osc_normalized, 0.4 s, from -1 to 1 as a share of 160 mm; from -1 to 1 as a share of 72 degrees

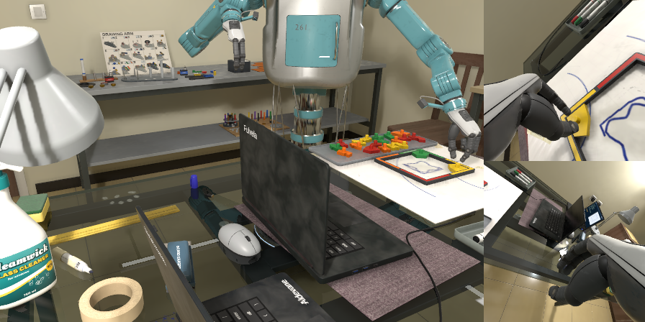R 439 -229 290, 0 0 -100, 97 26 0, 31, tips 15 24 124, 24 70 125, 6 70 125. L 528 451 45, -2 -1 -100, -81 -59 2, 7, tips 15 -29 125, 16 -59 125, 6 -44 71. Base. Camera 1711 6 469, -91 -16 -37, -17 99 -1

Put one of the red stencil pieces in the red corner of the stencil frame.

[0.000, 0.000, 0.000, 0.000, 0.000, 0.000, 0.34, 0.000, 0.000, 0.000, 0.000, 0.000, 0.000, 0.000, 0.000, 0.000, -0.274, -0.516, 0.055, 0.010, -0.001, 0.205, 0.72, 0.000, 0.000, 0.000, 0.000, -0.017, -0.001, 0.000, 0.000, 0.017, 0.000, 0.000, 0.000]
